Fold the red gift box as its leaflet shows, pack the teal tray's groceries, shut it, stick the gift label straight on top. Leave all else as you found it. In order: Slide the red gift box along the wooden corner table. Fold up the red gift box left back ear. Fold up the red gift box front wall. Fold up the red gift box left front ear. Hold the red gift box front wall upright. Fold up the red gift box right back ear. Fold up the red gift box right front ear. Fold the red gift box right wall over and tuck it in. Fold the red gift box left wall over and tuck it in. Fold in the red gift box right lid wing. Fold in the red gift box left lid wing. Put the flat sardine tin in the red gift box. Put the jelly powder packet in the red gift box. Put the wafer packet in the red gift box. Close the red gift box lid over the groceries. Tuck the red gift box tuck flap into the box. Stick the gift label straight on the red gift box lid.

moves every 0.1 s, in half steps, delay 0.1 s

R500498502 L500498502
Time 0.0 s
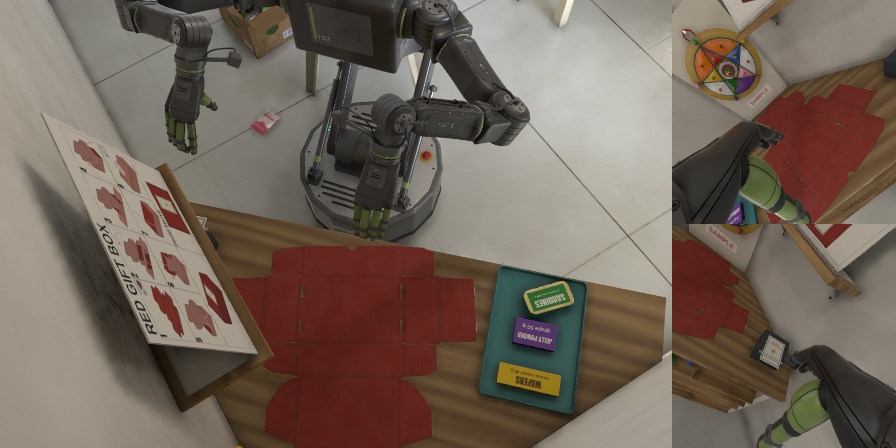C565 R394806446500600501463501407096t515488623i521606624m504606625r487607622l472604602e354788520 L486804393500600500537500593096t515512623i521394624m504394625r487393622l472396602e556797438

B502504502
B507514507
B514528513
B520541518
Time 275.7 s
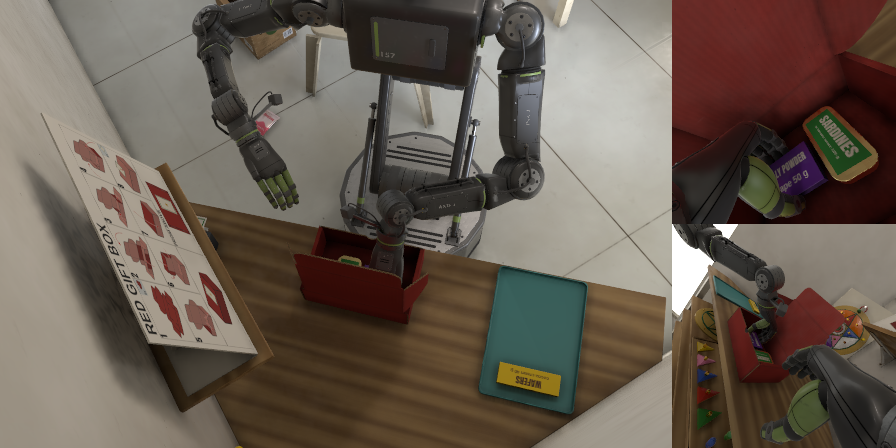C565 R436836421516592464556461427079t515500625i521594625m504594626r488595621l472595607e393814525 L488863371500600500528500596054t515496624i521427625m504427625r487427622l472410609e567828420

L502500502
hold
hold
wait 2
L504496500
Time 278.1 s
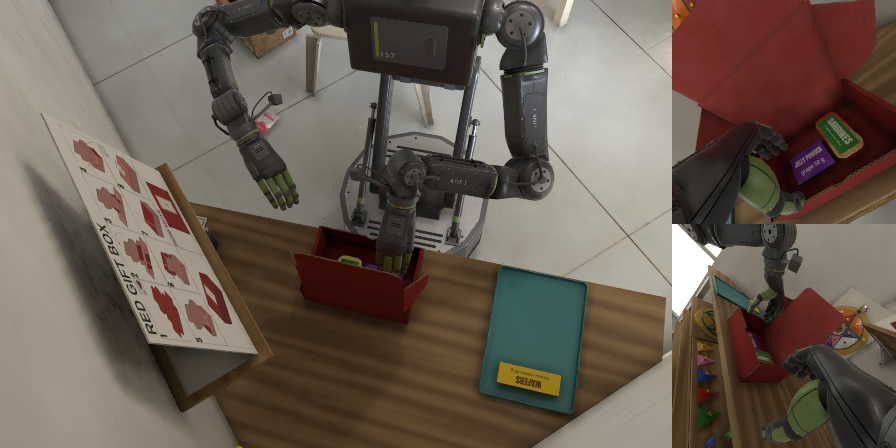C565 R436836421516592464556461427079t515500625i521594625m504594626r488595621l472595607e393814525 L497838384500600499528501596061t516491624i521415626m504415625r487415622l473413609e574823416

L593490512t499500500
L602492503
L605494497e598486526
L604496489t500501500e597478530
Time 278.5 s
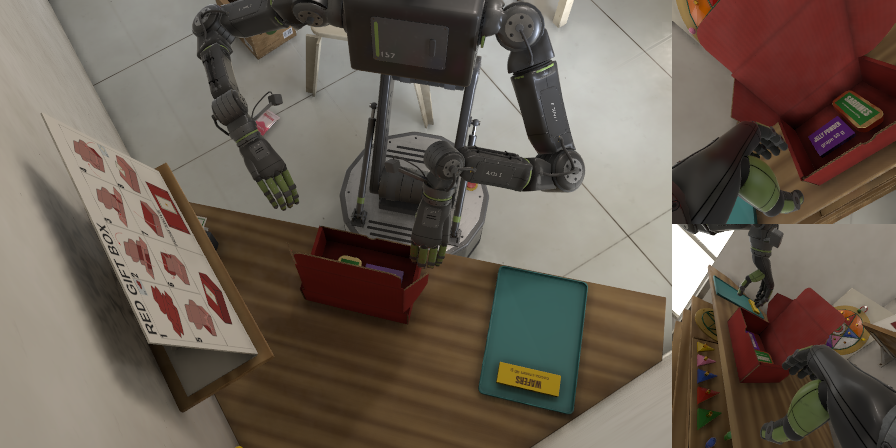C565 R436836420516592464556461427079t515500625i521594625m504594626r488595621l472595607e393814525 L518837385500600500528500596060t515490624i521416626m504415625r487415622l473413609e594823421

L601498478e593476536
L596500466500498500500e583472537
L589504453
L583508440
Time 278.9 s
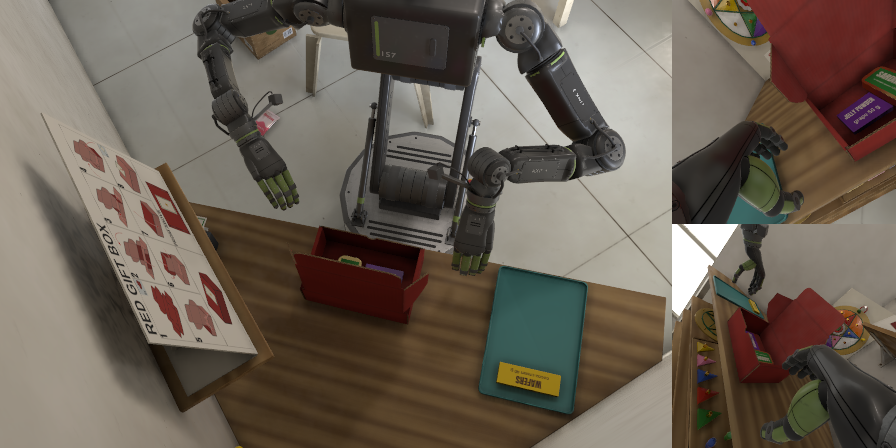C565 R436836421516592464556461427079t515500625i521594625m504594626r488595621l472595607e393814525 L539837377500600500527500596060t515491624i521416626m504415625r487415622l473413609e612817429

L576512432
L566512423
L557514418
L549516413
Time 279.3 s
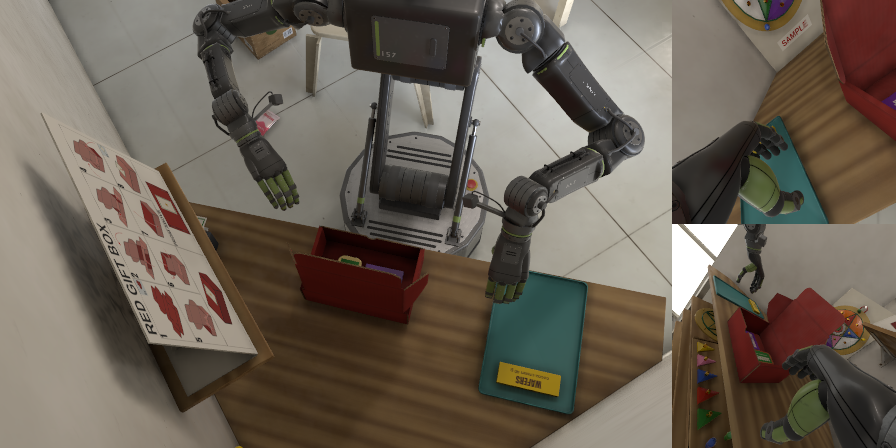C565 R436836420516592464556461427079t515500625i521594625m504594626r488595621l472595607e393814525 L554841360500600500527500596060t515491624i521416626m504415625r487415622l473413609e617813431

L541518412
L536520409
L530520407
L524522406
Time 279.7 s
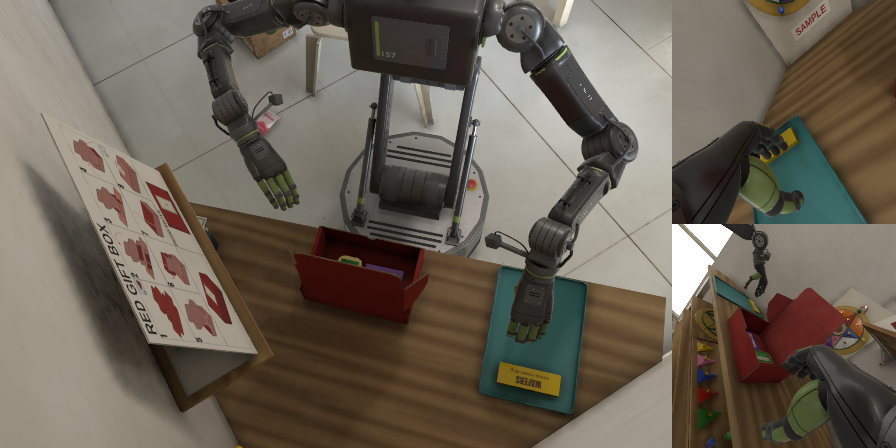C565 R436836420516592464556461427079t515500625i521594625m504594626r488595621l472595607e393814525 L562845340499600500527500596060t515491624i521416626m504415625r487415622l473413609e611813425

L520522406
L516522407
L509520412
L504512442498500498500
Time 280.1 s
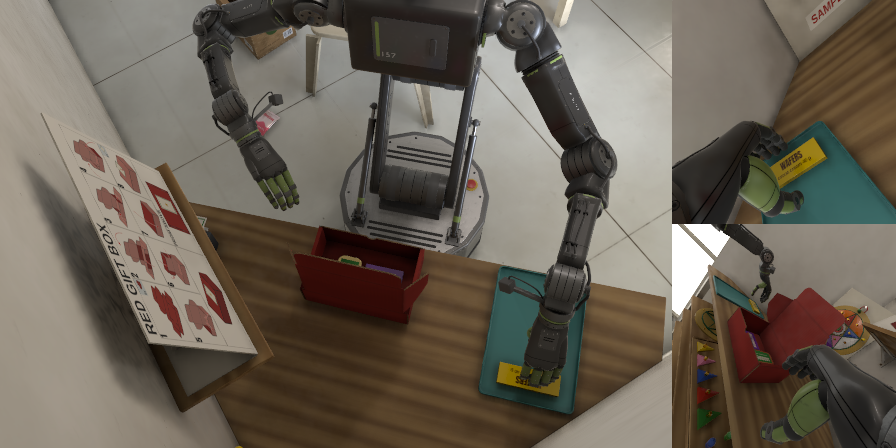C565 R436836420516592464556461427079t515500625i521594625m504594626r488595621l472595607e393814525 L566850319499600500527500596060t515491624i521416626m504415625r487415622l473413609e596809414

hold
hold
L500496504
L500500502
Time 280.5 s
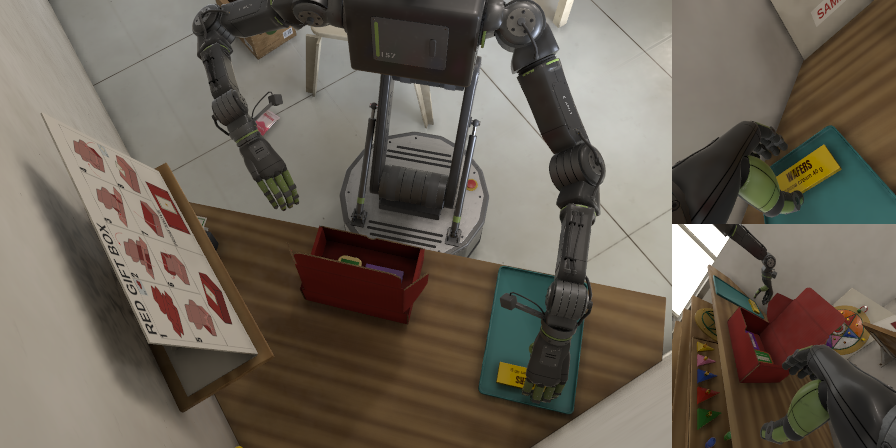C565 R436836421516592464556461427079t515500625i521594625m504594626r488595621l472595607e393814525 L566851316500600500527500596060t515491624i521416626m504415625r487415622l473413609e593808412

L498526500
L498554502500498500500
L500560502
L502544502
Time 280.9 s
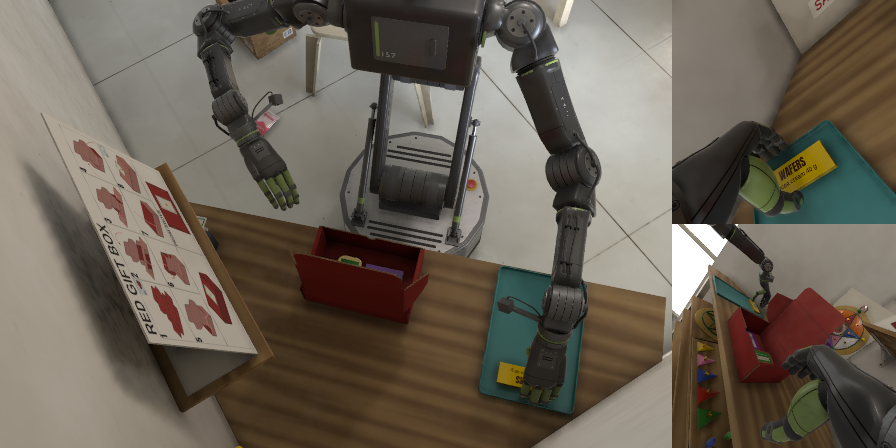C565 R436836420516592464556461427079t515500625i521594625m504594626r488595621l472595607e393814525 L565860316500600500526500597060t515491624i521416626m504415625r487415622l473413609e591811413

L500522502
hold
hold
L502498502t500496500i500503500m500504500r500504500l500505500
Lt500495500i500504500m500505500r500505500l500506500
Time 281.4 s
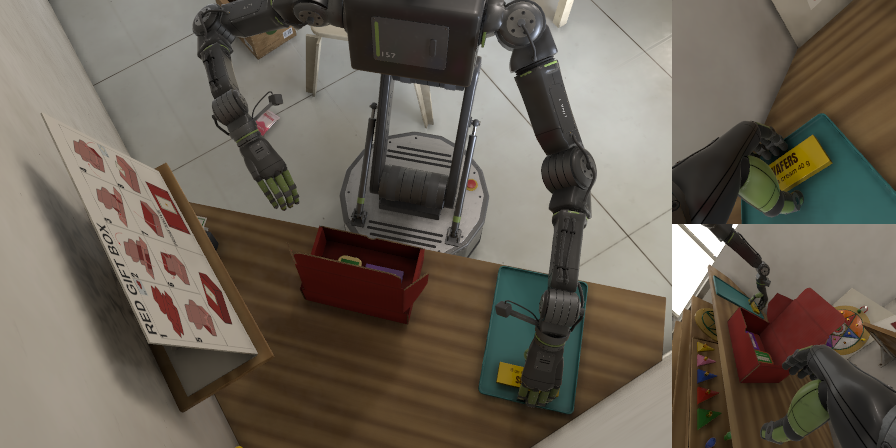C565 R436836420516592464556461427079t515500625i521594625m504594626r488595621l472595607e393814525 L565863316500600500526500597060t515491624i521416626m504416625r487415622l473413609e590812413

Lt500495500i500504500m500505500r500505500l500506500
Lt500496500i500505500m500505500r500505500l500506500
Lt500496500i500505500m500505500r500505500l500506500
Lt500496500i500505500m500505500r500505500l500506500
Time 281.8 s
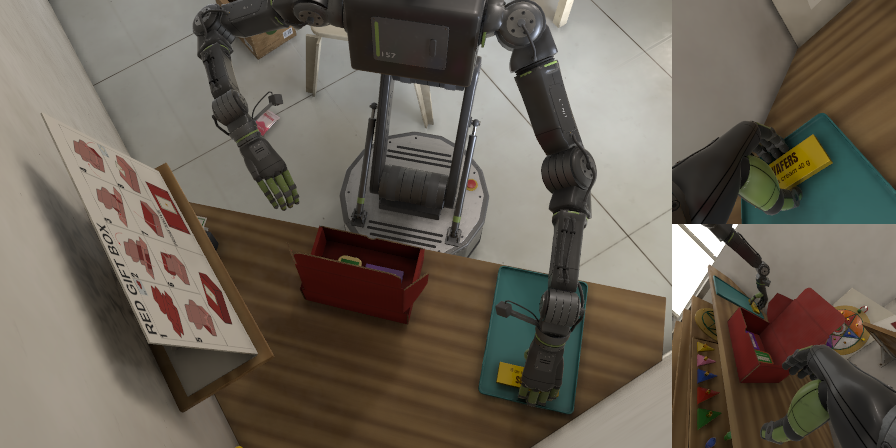C565 R436836420516592464556461427079t515500625i521594625m504594626r488595621l472595607e393814525 L565864316500600500526500597048t515485624i521421626m504422625r487421622l473422609e590812413

Lt500496500i500506500m500505500r500505500l500505500
Lt500496500i500506500m500505500r500505500l500506500
Lt500501500i500501500m500501500r500506500l500503500
Lt500495499i500502499
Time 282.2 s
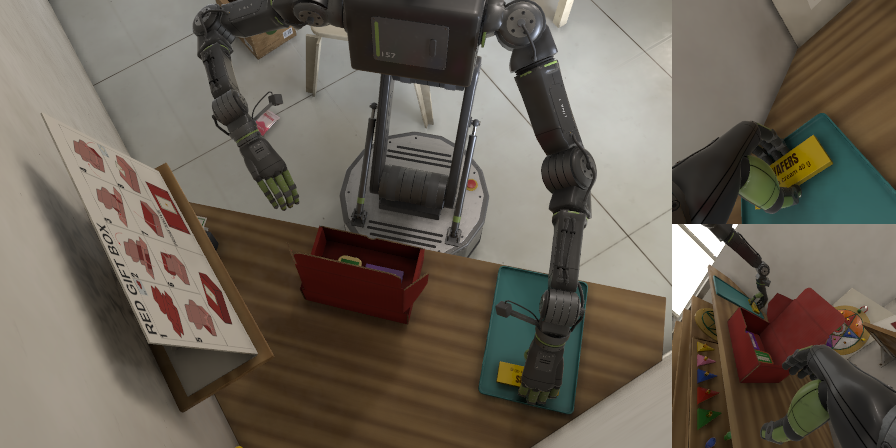C565 R436836420516592464556461427079t515500625i521594625m504594626r488595621l472595607e393814525 L565863316500600500526500597042t515484624i521427626m504427626r487427622l473429609e590812413

Lt500491499i500503499m500500499r500501500
Li500504499m500501499r500502499
Li500505499m500502499l500501500
hold
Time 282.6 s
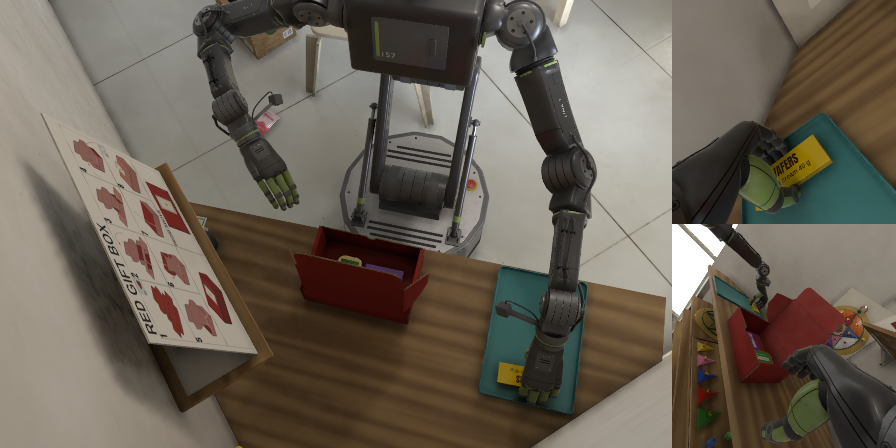C565 R436836420516592464556461427079t515500625i521594625m504594626r488595621l472595607e393814525 L565863316500600500526500597041t516482624i521427625m504426625r487428622l473429609e590812413

hold
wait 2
L500498504
hold
hold
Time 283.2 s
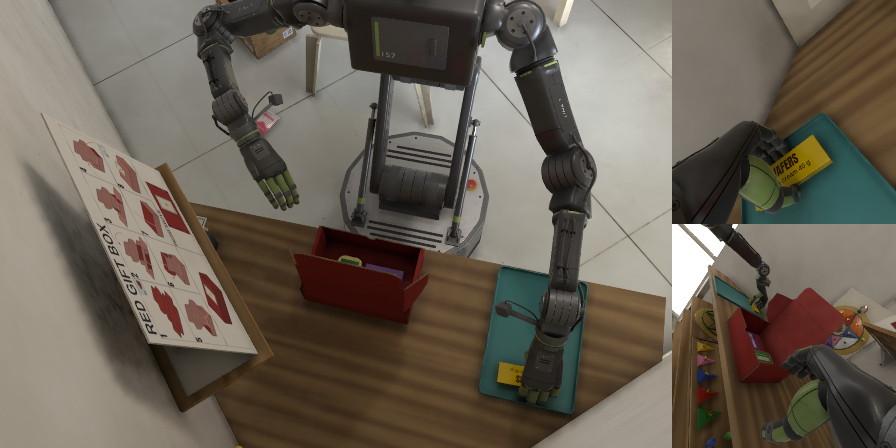C565 R436836420516592464556461427079t515500625i521594625m504594626r488595621l472595607e393814525 L565864316500600500526500597040t516482624i521427625m504427625r487428621l473430609e590812413

L500482502
L500464502
L500446502
L499438506
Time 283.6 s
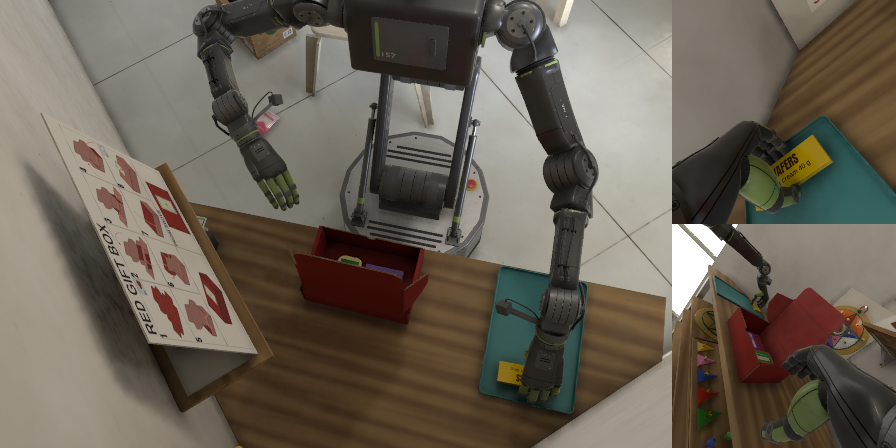C565 R436836420516592464556461427079t515500625i521594625m504594626r488595621l472595607e393814525 L565859316500600500526500597040t516483624i521427625m504427625r487428621l473430609e592810413

L494440523
L483446544e541498516
L473456570
L463462587
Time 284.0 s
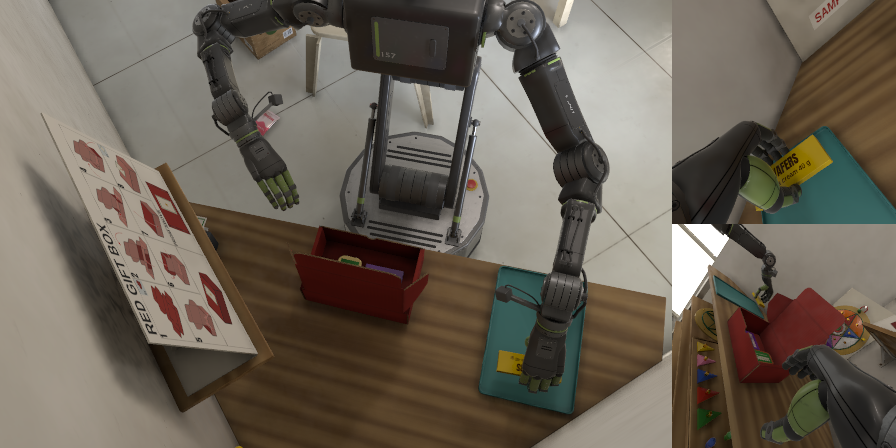C565 R436836420516592464556461427079t515500625i521594625m504594626r488595621l472595607e393814525 L563847323500600499526501597040t516483624i521427625m504427625r487428621l473430609e601810417

L458470594
L454476596
L450480593
L448482593
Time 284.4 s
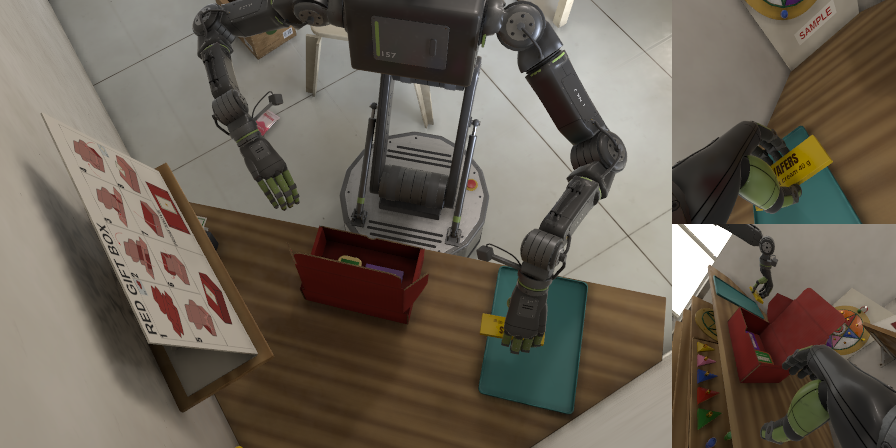C565 R436836421516592464556461427079t515500625i521594625m504594626r488595621l472595607e393814525 L553841343500600499526501597040t516483624i521427625m504427625r487428621l473430609e608813424

L446484591
L442486590502502500500
L435488586
L429490581
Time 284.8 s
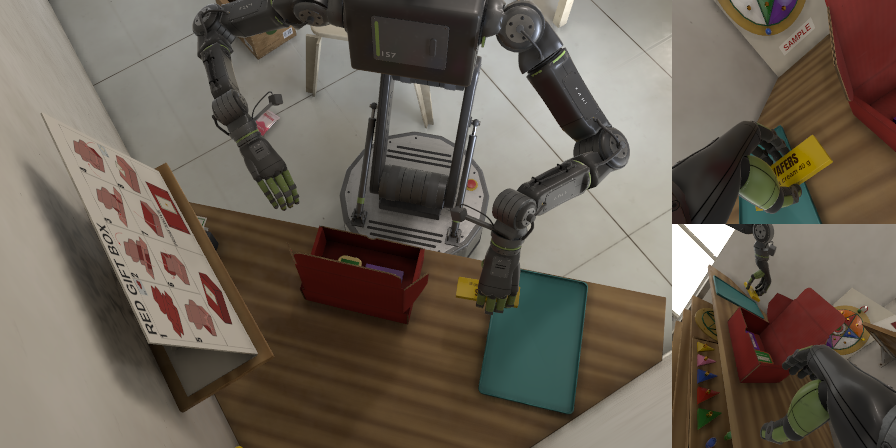C565 R436836420516592464556461427079t515500625i521594625m504594626r488595621l472595607e393814525 L541838362500600499526501596040t516483624i521427625m504427625r487428621l473430609e608817425

L420492570e456516479
L413494559
L405496544
L400498532
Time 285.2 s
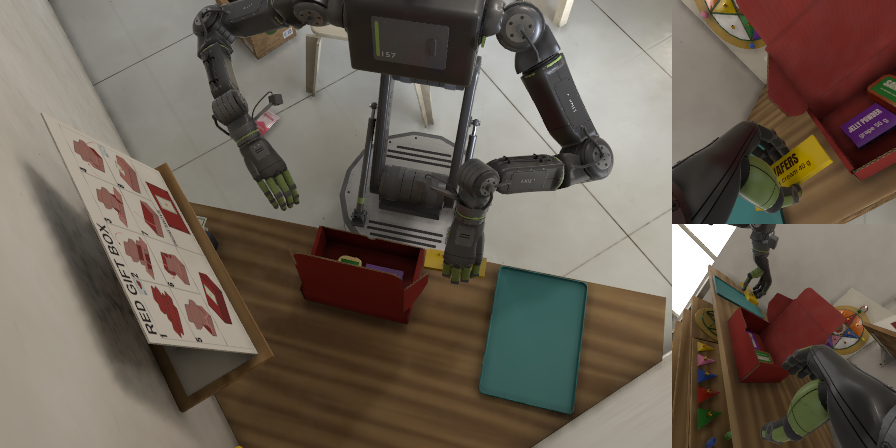C565 R436836420516592464556461427079t515500625i521594625m504594626r488595621l472595607e393814525 L524837377500600500526500596040t516483624i521427625m504427625r487428621l473430609e595821420

L397500523t498492499r501501500
L397500521
L399500520500502502500
L399500520
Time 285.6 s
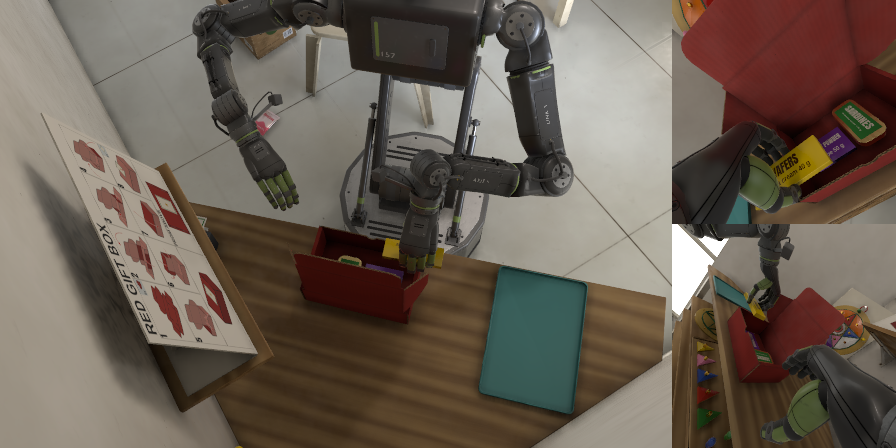C565 R436836420516592464556461427079t515500625i521594625m504594626r488595621l472595607e393814525 L501837382501600500527500596040t514483624i521427625m504427625r488428622l473430609e573822416

L400502516e413478483
L404502510e428456474
L426502500t501492499m500501500e446454478
L449506491e461472490
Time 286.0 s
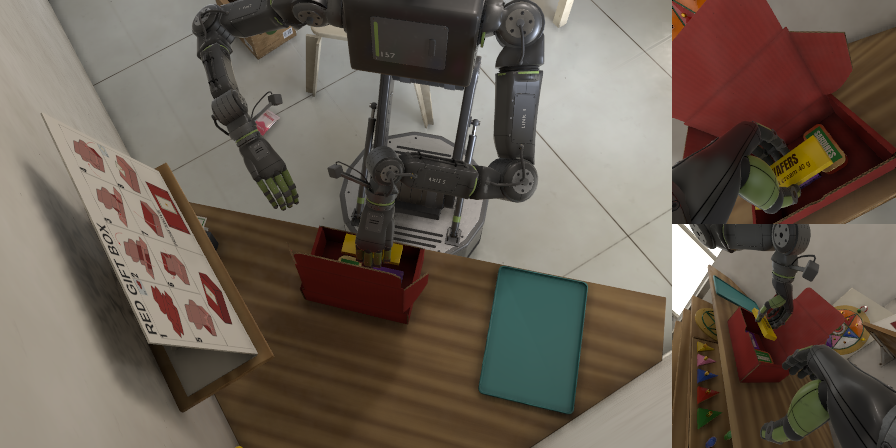C565 R435836421516592464556461427079t515500625i521594625m504594626r488595621l472595607e393814525 L479838384500600500527500596040t514483624i521427625m504427625r488428622l473430609e557815412

L468520481
L481534474
L488542477
L494546485
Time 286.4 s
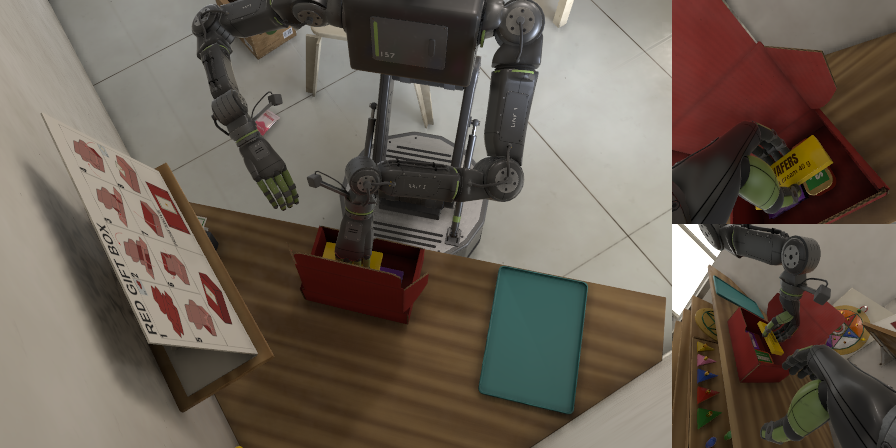C565 R436836420516592464556461427079t515500625i521594625m504594626r488595621l472595607e393814525 L472844380500600500527500596040t515483624i521427625m504427625r488428622l473430609e553816413

L499550494
L502550498
L504544500
L504530502
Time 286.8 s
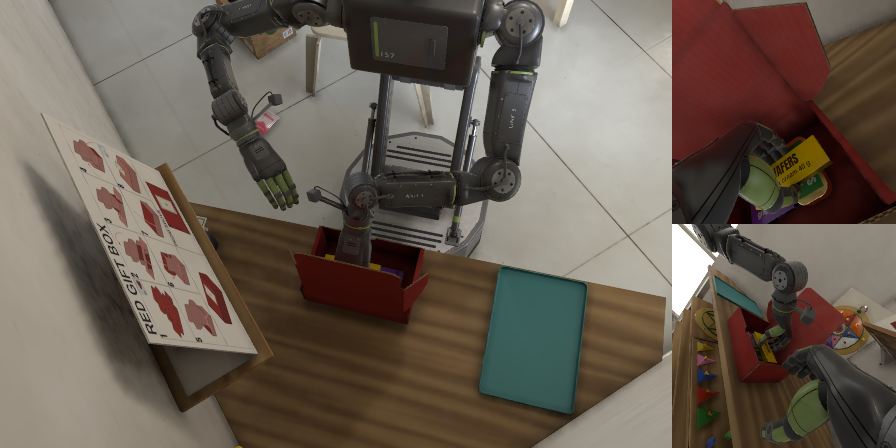C565 R436836420516592464556461427079t515500625i521594625m504594626r488595621l472595607e393814525 L471855378500600500527500596040t515483624i521427625m504427625r488428622l473430609e554820415

L502514502
hold
hold
hold
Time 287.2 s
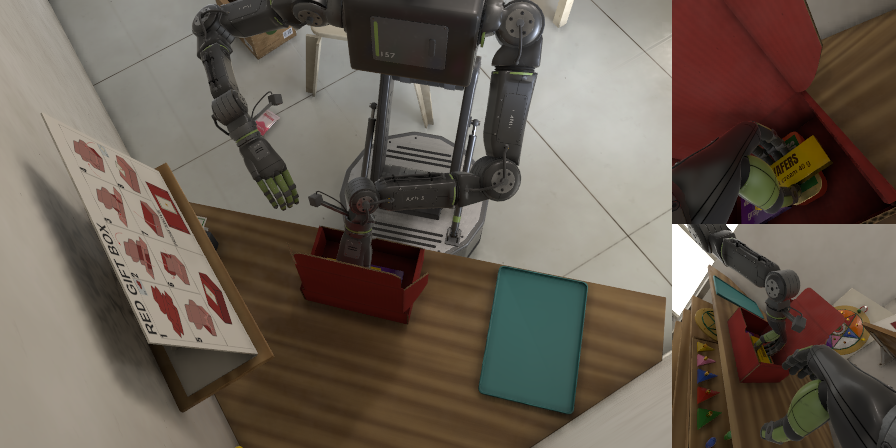C565 R436836420516592464556461427079t515500625i521594625m504594626r488595621l472595607e393814525 L471858378500600500527500596040t515483624i521427625m504427625r488428622l473430609e554821416

hold
hold
L504498500
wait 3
Lt500496500i500502500r500501500
L504496502t500501500i500501500m500501500r500501500
L504494504t500502500i500498500m500498500r500498500l500498500
L504488504t500504500i500496500m500495500r500495500l500495500
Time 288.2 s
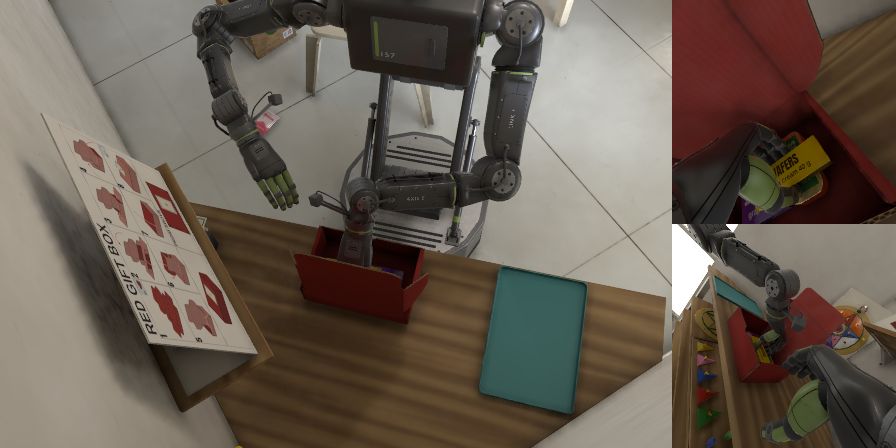C565 R436836420516592464556461427079t515500625i521594625m504594626r488595621l472595607e393814525 L471858378500600500527500596043t515485625i521427625m504427625r488428622l473430609e554821416

L504460502t500505500i500493500m500493500r500490500l500487500
L504430502t500503500i500494500m500494500r500492500l500489500e494468481
L507426509l500492500
L514436516t500503500i500495500m500495500r500495500l500494500
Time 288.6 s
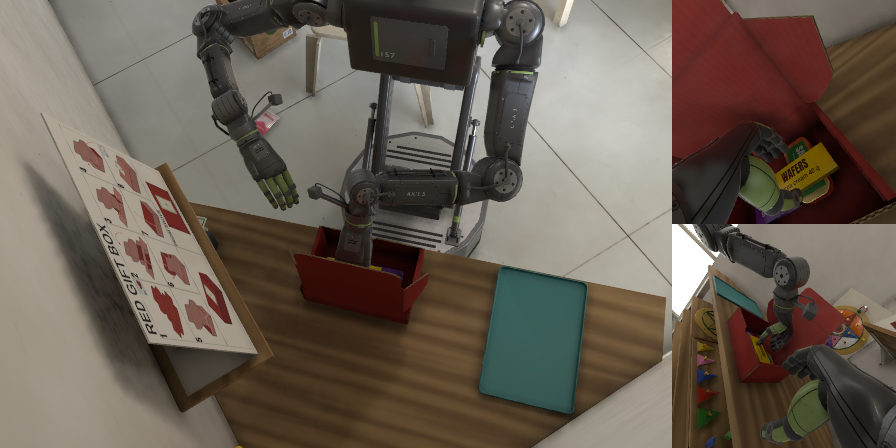C565 R436836420516592464556461427079t515500625i521594625m504594626r488595621l472595607e393814525 L472846379500600500527500596053t515488624i521420625m504419625r488418622l473417609e554816413

L530436523500508500500t500504500i500495500m500495500l500497500
L541432526498516500500t500504500i500495500m500495500r500496500l500496500
L548444525498526502500t500506500i500494500m500494500r500495500l500495500
L546460523498534502500
